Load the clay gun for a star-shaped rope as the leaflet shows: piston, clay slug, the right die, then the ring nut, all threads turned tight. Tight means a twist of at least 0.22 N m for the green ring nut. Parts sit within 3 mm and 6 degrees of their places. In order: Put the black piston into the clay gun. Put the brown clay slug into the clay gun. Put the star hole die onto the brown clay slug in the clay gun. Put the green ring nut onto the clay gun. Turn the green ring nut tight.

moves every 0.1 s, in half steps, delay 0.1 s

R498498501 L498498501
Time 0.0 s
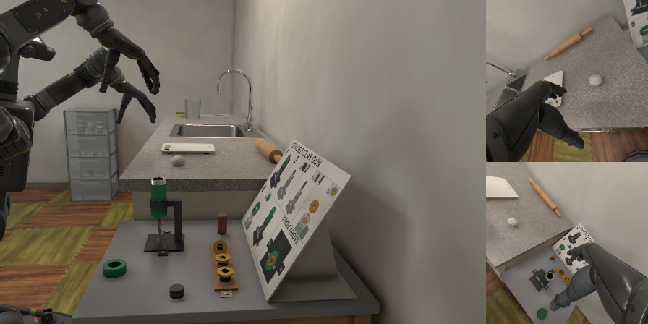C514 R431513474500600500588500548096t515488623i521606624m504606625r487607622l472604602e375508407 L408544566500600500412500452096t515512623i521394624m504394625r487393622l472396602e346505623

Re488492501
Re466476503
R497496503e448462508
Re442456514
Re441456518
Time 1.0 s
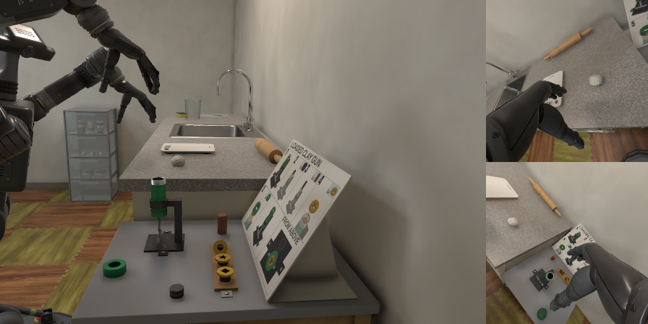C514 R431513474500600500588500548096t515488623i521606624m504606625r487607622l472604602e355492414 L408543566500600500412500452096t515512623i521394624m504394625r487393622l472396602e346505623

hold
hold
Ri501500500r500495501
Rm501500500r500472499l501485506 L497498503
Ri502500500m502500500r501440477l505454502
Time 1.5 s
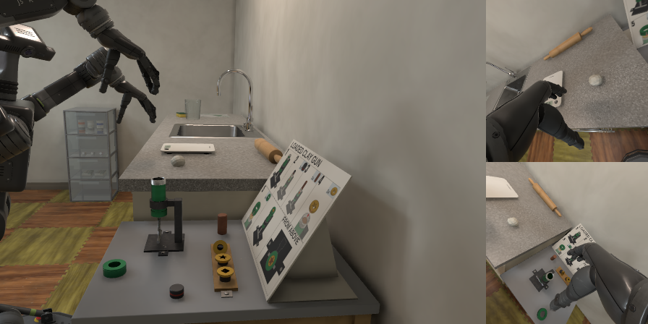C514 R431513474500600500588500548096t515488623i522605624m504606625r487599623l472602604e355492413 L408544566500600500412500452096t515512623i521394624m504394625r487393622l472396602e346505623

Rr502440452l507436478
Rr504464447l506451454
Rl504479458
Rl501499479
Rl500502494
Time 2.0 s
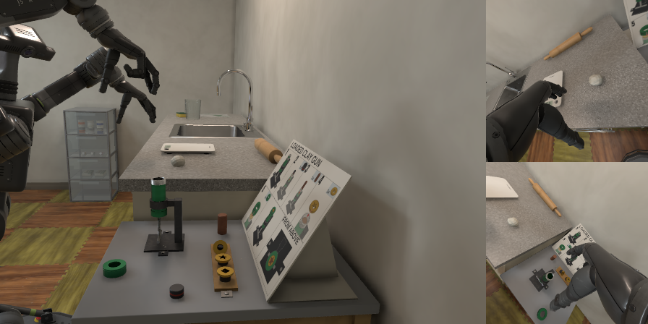C514 R431513474500600500588500548096t515488623i523606624m506606625r490540568l478538565e355492413 L408544566500600500412500452096t515512623i521394624m504394625r487393622l472396602e346505623

R501504498t500504501i501493501m500496500r500500499l501501496
R508518485t500510501i501487501m500490500e516526481
R519538470t500511501i500486501m500488500e526548466
R531562454t500512500i500488500m500488500
R539576444t500512500i500488500m500488500
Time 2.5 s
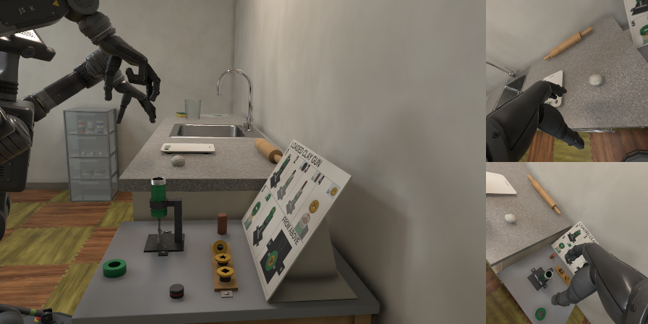C514 R435521468500600501588500548078t515499624i524590626m506594625r490540566l479539560e359500408 L408544566500600500412500452096t515512623i521394624m504394625r487393622l472396602e346505623

R540584440t500513500i500489500m500488500
R540584440t500507500i500496500m500488500e508556467
R540584440t500505500i500496500m500495500e503550474
R540584440t500504500m500496500e501544479
R540586440
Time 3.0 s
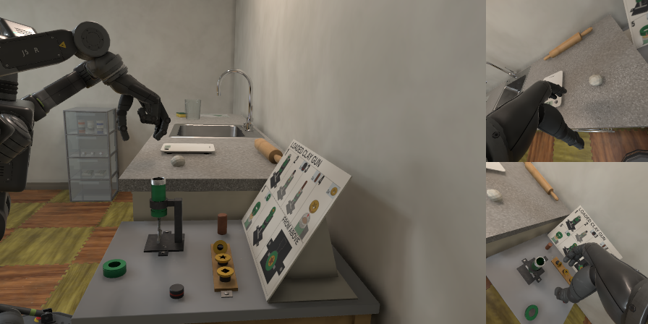C514 R445543452499600501588500548054t515512624i524580626m506581625r490540566l479539560e361514400 L408544566500600500412500452096t515512623i521394624m504394625r487393622l472396602e346505623

R540584440t500506500i500497500m500496500r500500499
R541584437t499500500i500499500m501499500r500501500
R542584439t500501500
R540586440i500501500
R540586442
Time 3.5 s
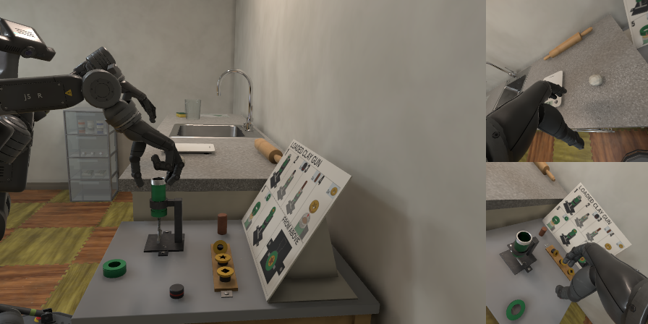C514 R456565437499600501588500548048t515515624i524578626m507579625r490541566l479539560e363523397 L408543566500600500412500452096t515512623i521394624m504394625r487393622l472396602e346505623

R540586440
R538588442
R538588442
R536590443
R535588447
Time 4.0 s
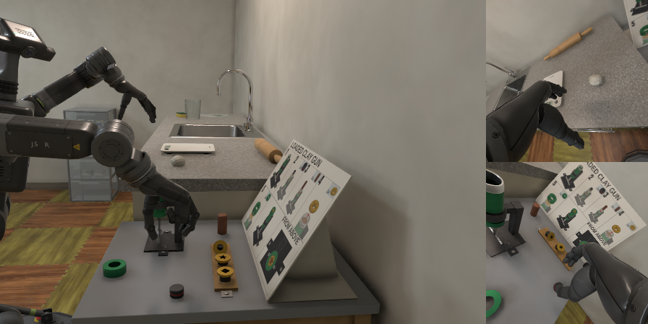C514 R466588422499600501588500548049t515515624i524579626m507579625r490541566l479539560e370531397 L408544566500600500412500452096t515512623i521394624m504394625r487393622l472396602e346505623

R529580455
R522566467
R511544480
R504522493
R499506498
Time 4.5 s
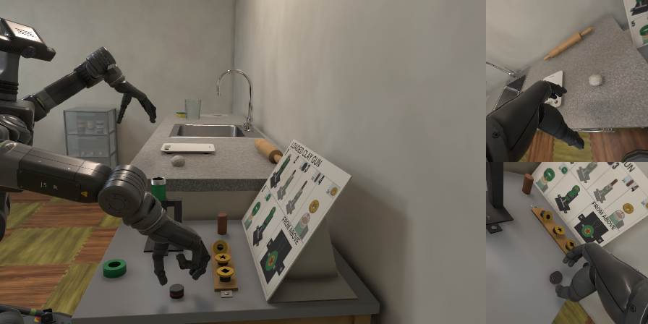C514 R472603414500600500588500548049t515515624i524579626m507579625r490541566l479539560e377536397 L408544566500600500412500452096t515512623i521394624m504394625r487393622l472396602e346505623

hold
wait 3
R497494503
hold
hold
hold
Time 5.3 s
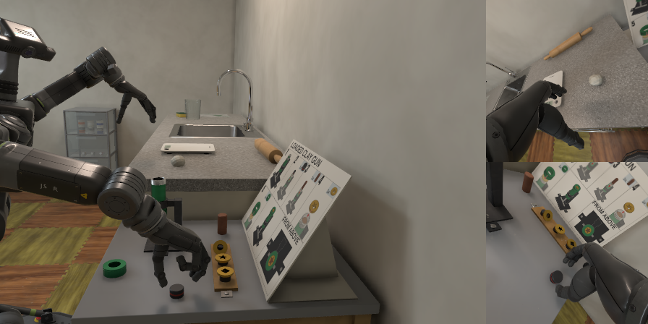C514 R472603414500600500588500548049t515515624i524579626m507579625r490541566l479539560e376536397 L408544566500600500412500452096t515512623i521394624m504394625r487393622l472396602e346505623

R499508502t500505500i500495500m500495500
R497518503
R497526503t500505500i500495500m500495500
R498526501t500504500i500494500m500495500
R498518501t500504500i500494500m500495500
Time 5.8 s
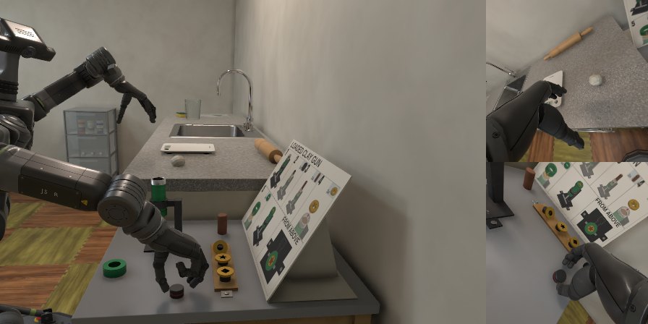C514 R471608414500600500588500548037t515520624i524573626m507573625r490541566l479539560e377537398 L408544566500600500412500452096t515512623i521394624m504394625r487393622l472396602e346505623

R498510501t500504500i500494500m500495500
R499502502t500504500i500494500m500495500
R499500502t500504500i500494500m500495500
Rt500504500i500494500m500495500
Rt500499500i500499500m500495500
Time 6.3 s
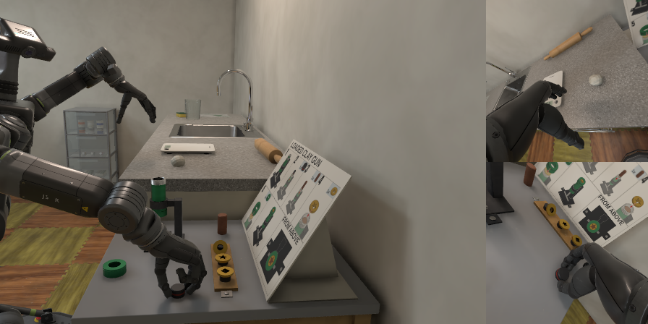C514 R471610414500600500588500548025t515525625i524565626m507565625r490541566l479539560e378537398 L408544566500600500412500452096t515512623i521394624m504394625r487393622l472396602e346505623

Rt500499500m500495500
R499494502m500495500
R497478505m500494500
R495458512t500506499i499496499m499498499
R488432526t501513497i499494498m499497497r500500497l500500498
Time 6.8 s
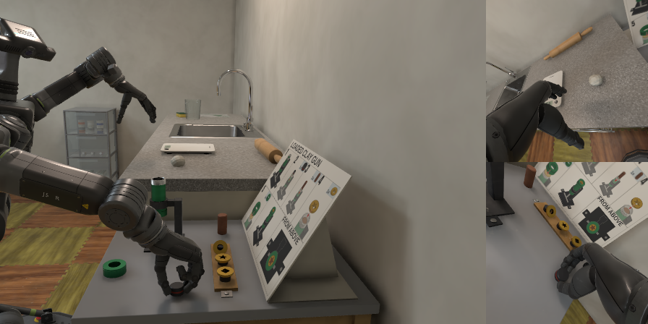C514 R471608415500600500588500548024t515522625i524564626m507560626r490541566l479539560e378537398 L408544566500600500412500452096t515512623i521394624m504394625r487393622l472396602e346505623

R482416540t501514497i499494498
R475412554t501514497i499494498m500496498r500500497l501500497
R473414563t501514497i499492498m500495498r500500497
R472418572t501516496i499490498m500493498r500500497l501501497
R472422574500500500500t502518495i499489497m500492497
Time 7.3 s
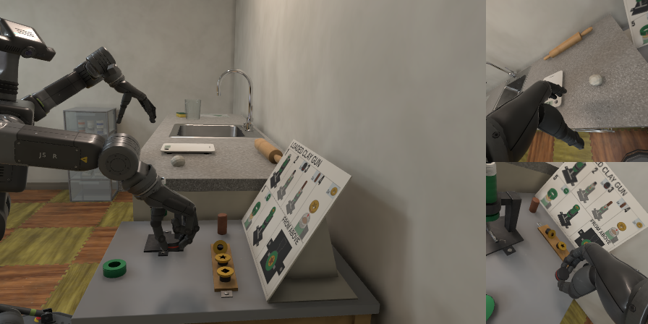C514 R466586429500600500588500548021t515526624i524563626m506560625r490540562l479539556e371529397 L408544566500600500412500452096t515512623i521394624m504394625r487393622l472396602e346505623

R471426576t502520494i498488496r500500497l500500498
R468428581t502521494m499491496l500500498
R466432582500500500500r500501497l500500498
R467434585l500501498
R466440588
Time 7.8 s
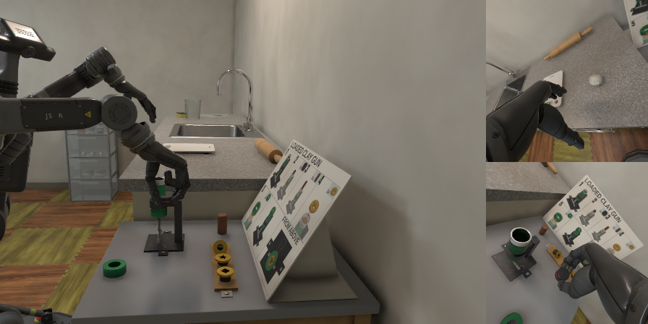C514 R458569449500600499588500548020t514526624i524563625m505559625r490541558l479540553e370525398 L408544566500600500412500452096t515512623i521394624m504394625r487393622l472396602e346505623

R466446590m500492496r500501498l500501498
R464456590
R465470586e538506510
R474494565r499501499l500501500
R483512544
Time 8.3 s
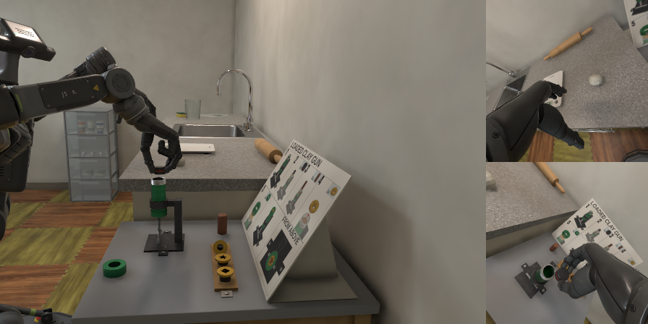C514 R450560469500600499588500548020t514526624i524563625m506559625r490542556l478541551e378526400 L408543566500600500412500452096t515512623i521394624m504394625r487393622l472396602e346505623

R491516521
R496508507t502515496i499491497m500496498r500501500
hold
hold
hold
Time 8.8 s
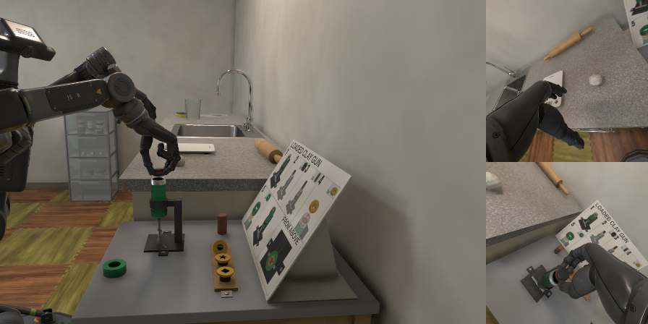C514 R449563472500600500588500548020t514526624i524563625m506560625r490543556l478542551e379527400 L408544566500600500412500452096t515512623i521394624m504394625r487393622l472396602e346505623

R498496499504500501500
R498496499511500503500
R497494497514500505500
R497494497511500503500
R498496499507500502500
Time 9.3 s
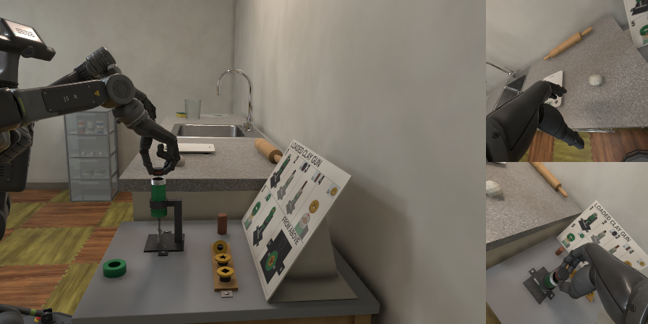C514 R449562472498600507588499548020t514526624i524563625m506560625r490543556l478542551e376527399 L408544566500600500412500452096t515512623i521394624m504394625r487393622l472396602e346505623

hold
hold
hold
hold
R494502502504500491500
R492506500510500483500
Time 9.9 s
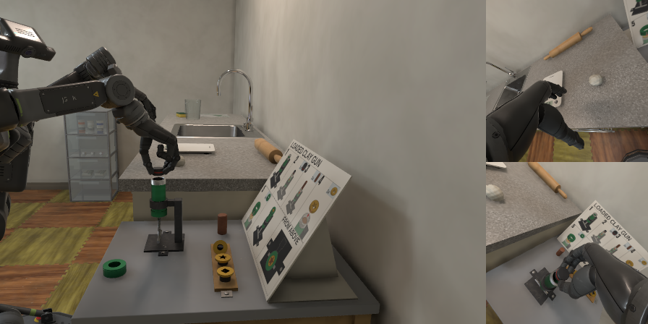C514 R449563472499600510588496548020t514526624i524563625m506560625r490543556l478542551e375526399 L408544566500600500412500452096t515512623i521394624m504394625r487393622l472396602e346505623

R491506498513500478500
R493508498511500478500
R496508499507500486500
R496506501
R494502500
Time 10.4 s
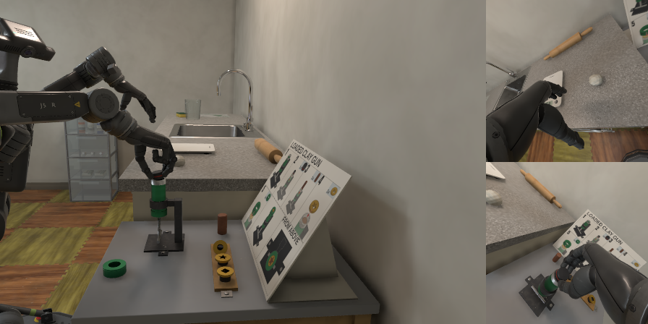C514 R449565472513598517586481547020t514526624i524563625m506560625r490543556l478542551e365523397 L408543566500600500412500452096t515512623i521394624m504394625r487393622l472396602e346505623

R491500498499500502500
R494500500494500510500t503516496i497488496m501494498
R501504504491500519500t503518495i497486495m500492497
R504508507489500522500t503519494i497485495m500491496
R504512507489500522500
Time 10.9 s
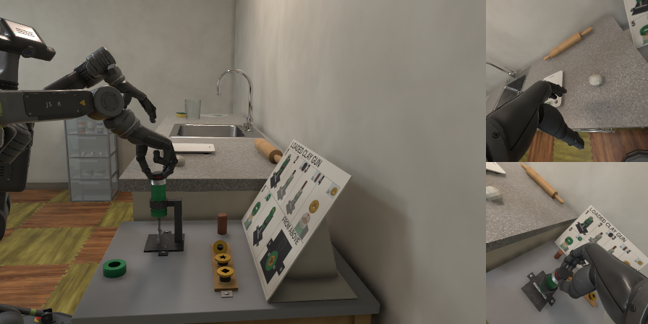C514 R449566471505599513587490547020t514527624i524564625m506561625r490543556l478542551e368524398 L408544566500600500412500452096t515512623i521394624m504394625r487393622l472396602e346505623

R501510504
R499510502496500507500t504520494m500493497
hold
hold
hold
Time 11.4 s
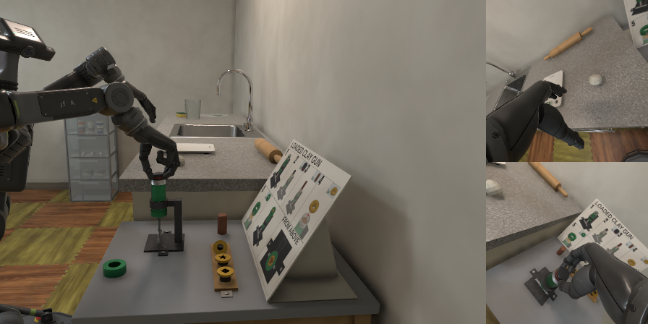C514 R449566472498600509588497548020t515526624i523563625m506559624r490543556l478542551e375526399 L408544566500600500412500452096t515512623i521394624m504394625r487393622l472396602e346505623

Re497484505
Re492466508
Rt503521494m500494499e489454511
Re489456513
hold
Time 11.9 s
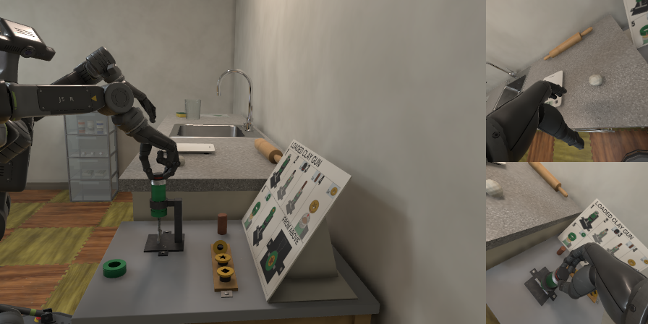C514 R449566472498600509588497548020t515526624i523563625m506559624r490543556l478542551e373521400 L408543566500600500412500452096t515512623i521394624m504394625r487393622l472396602e346505623

hold
hold
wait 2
Rt501513497i499492498m500497500
R496506501t500502500i500499500m500499500
Rt500499500i500501500m500501500
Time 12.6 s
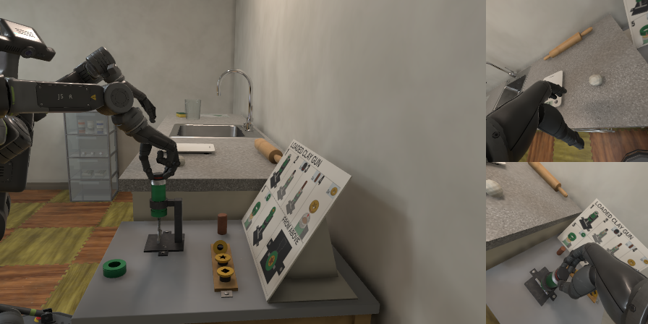C514 R449566472498600509588497547021t515525624i524564626m506560624r490543556l478542551e372517401 L408543566500600500412500452096t515512623i521394624m504394625r487393622l472396602e346505623

Rt500498500i500501500m500502500
Ri500502500m500503501
R497502503t500498500i500503500m500504501
R502486506499498502500t500493500i500509500m500513502r500498502l500499502
R511470510498496501500t501488500i500512500m500521502r500497504l500499503
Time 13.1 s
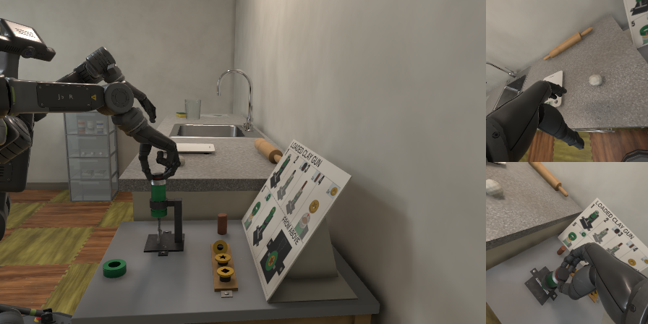C514 R449566472497600508588499548029t515522624i524568626m506564624r490543556l478542551e373518401 L408544566500600500412500452096t515512623i521394624m504394625r487393622l472396602e346505623

R535466522498492499500t500492500m500517501r500498507l501498505e549514512
R556474531498490499500t500497500i500506500m500507500l501499503e572518522
R570492535498490499500t500501500r500500504e579512531
R571508535498492499500r500500502l501499503e567486540
R570522535498490499500t500501500r500500502e556468547
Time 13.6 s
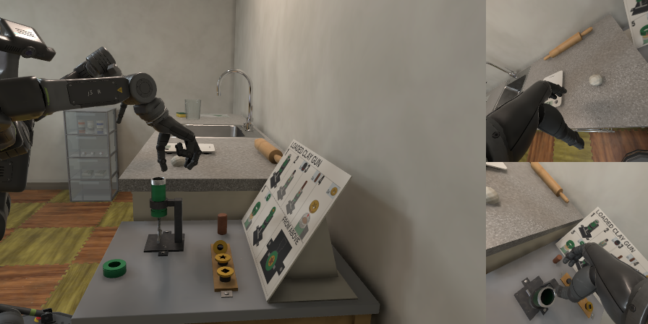C514 R463562478497600506584500554049t515515624i524578626m506579625r490540564l479540556e388519408 L408544566500600500412500452096t515512623i521394624m504394625r487393622l472396602e346505623

R571536539497488497500r500500502
R575550542497488495500l500500502
R577564539497488495500r500500501
R574574538497488495500
R563582533497486495500
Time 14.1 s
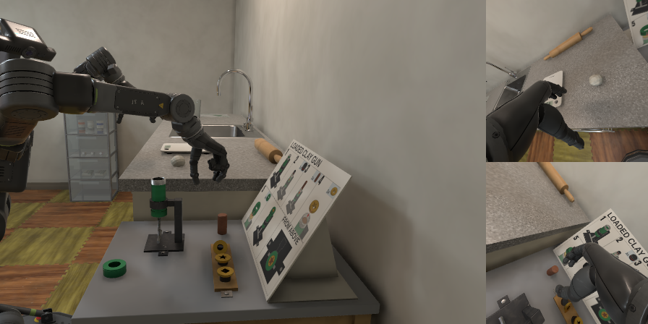C514 R482576488498600502578501563048t515515624i524578626m506579625r490540566l479539560e405514423 L408544566500600500412500452096t515512623i521394624m504394625r487393622l472396602e346505623

R548586526497488495500
R531574516499490496500
R517556510499494496500
R505534505
R499514502
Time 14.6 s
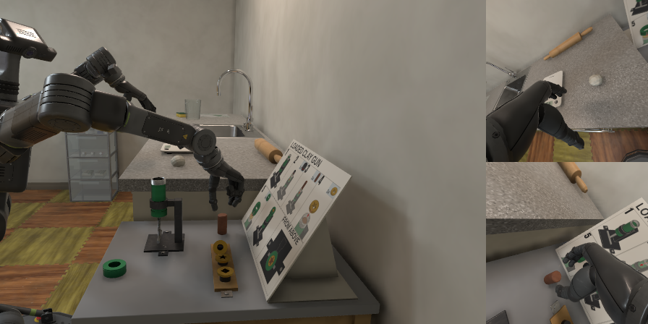C514 R490593492500600500573500568048t515515624i524578626m506579625r490540566l479539560e414520430 L408544566500600500412500452096t515512623i521394624m504394625r487393622l472396602e346505623

R496502501
hold
R498498501
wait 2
R496510501500498500500t500505500i500495500m500496500
R497524503i500494500
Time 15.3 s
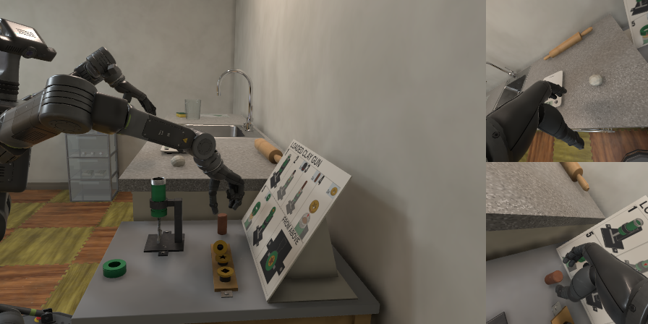C514 R490594492500600500573500568048t515515624i524578626m506579625r490540566l479539560e414521430 L408544566500600500412500452096t515512623i521394624m504394625r487393622l472396602e346505623

R498532501t500505500m500496501
R498530501t500504500i500494500m500496501
R498524501t500504500i500494500m500495500
R496514501t500504500i500494500m500494500
Rt500504500i500494500m500494500
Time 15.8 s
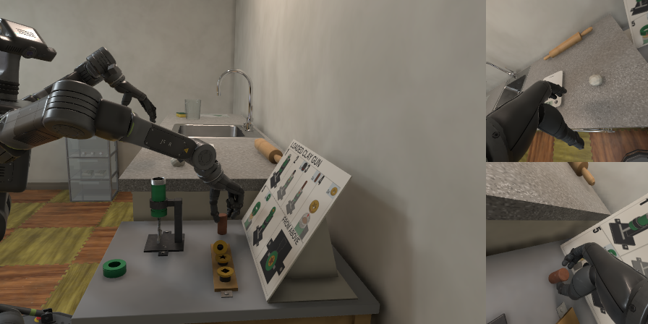C514 R490602492500600500572500569033t515522624i524569626m506571626r490540566l479539560e416523431 L408544566500600500412500452096t515512623i521394624m504394625r487393622l472396602e346505623

Rt500504500i500494500m500495500
R498498501t500504500i500494500m500494500
Rt499500500i500493500m500494500
Ri500499500m500495500
R498494501i500500499m500494500
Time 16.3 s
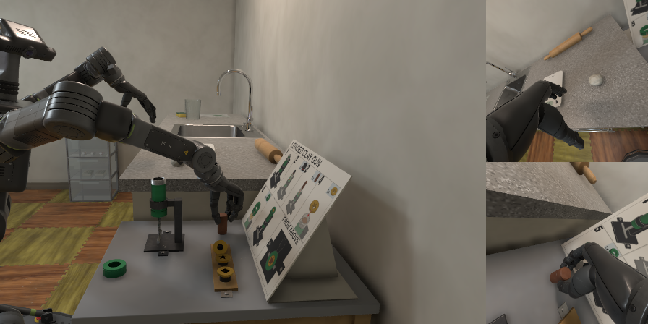C514 R490602492500600500572500569023t515524625i524562626m506563626r490540566l479539560e416524431 L408544566500600500412500452096t515512623i521394624m504394625r487393622l472396602e346505623

R496478499500502500500t501501500m500494500
R491454498500504500500m500494500
R482426494500506500500m500494500e475464486
R472406489500510500500m500494500e466454480
R460398484500512500500t500507499i499498500m500498499e452454469
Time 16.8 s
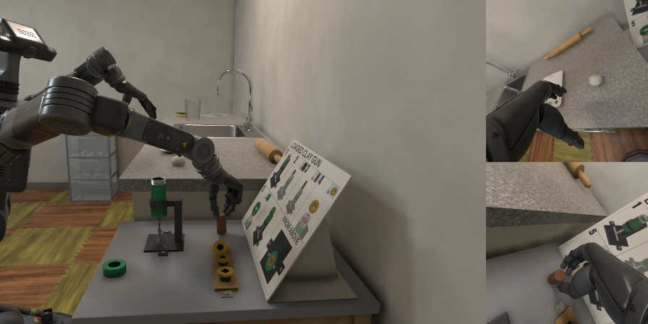C514 R489595491500600500574500567020t515524625i524563625m506555626r490540566l479539560e413520430 L408544566500600500412500452096t515512623i521394624m504394625r487393622l472396602e346505623

R451402478500512500500t501511498i499495499m500497498r500500498l500500498e446462463
R443406474498510501500t500507500i500495500m500499500r500499500l500499500
R439408473498510501500t500505500i500495500r500500501l501500500
R434414470498512501500t499502501r500500501l500500501
R429418467500512500500t500504500i500495500
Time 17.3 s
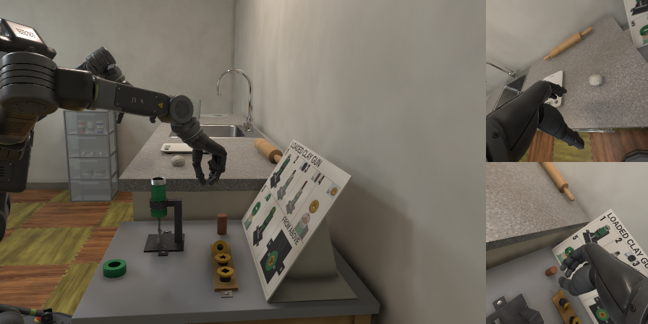C514 R477571486501600500580499560007t515532624i524558625m506551626r490540566l479539559e399510420 L408544566500600500412500452096t515512623i521394624m504394625r487393622l472396602e346505623

R424424464499512502500t500505500i500495500
R420430464499510502500t500506500i500495500e433498458
R415444461499510502500t500505500e429502459
R415460461498510501500t500505500i500498500e428508462
R434490470498508501500t500502499m500499499e445512471
